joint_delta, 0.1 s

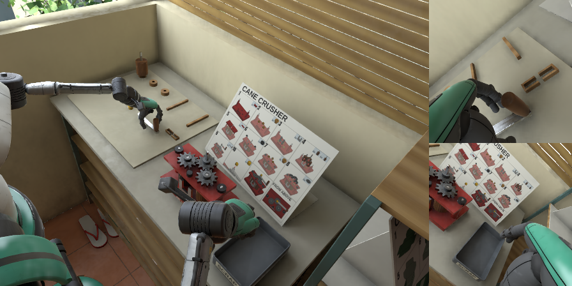R joints 68 89 -38 129 85 -76 32, 433 -288 263, -1 1 -100, 98 18 0, 96, tips 15 -12 123, 23 106 124, 6 106 125, -10 40 66, -21 39 60. L joints 70 61 -70 85 58 -50 34, 620 359 34, 1 -2 -100, -100 -7 -1, 46, tips 15 -16 124, 24 -76 125, 6 -76 125, -10 -40 66, -22 -39 59. Torso joints 229. Base. Camera 159 -502 846, 51 52 -68, 77 -63 9

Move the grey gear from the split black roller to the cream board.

R500501500500500501500500t500500500i500500500m500500500r500500500l500500500 L533514524527525443485481t501484498i499508499m500508498r500500497l501500498
